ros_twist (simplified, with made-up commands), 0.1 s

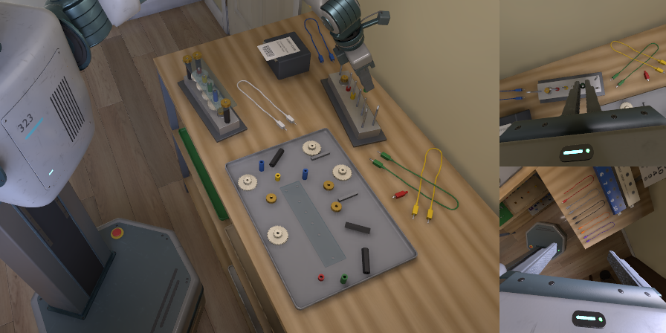R 332 -501 1228, 0 0 -100, 0 -100 0, 128. L 693 480 945, 37 20 -91, 49 -87 0, 13. Base. Camera 644 -458 1789, -17 57 -80, 97 26 -2

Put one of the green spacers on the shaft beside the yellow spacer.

right_twist: {linear: {x: -0.002, y: 0.004, z: 0.002}, angular: {x: 0.00, y: 0.00, z: 0.00}}
right_gripper: {position: 0.128}
left_twist: {linear: {x: -0.014, y: 0.043, z: -0.081}, angular: {x: 0.00, y: 0.00, z: 0.00}}
left_gripper: {position: 0.000}
cmd_vel: {linear: {x: 0.000, y: 0.000}, angular: {z: 0.00}}
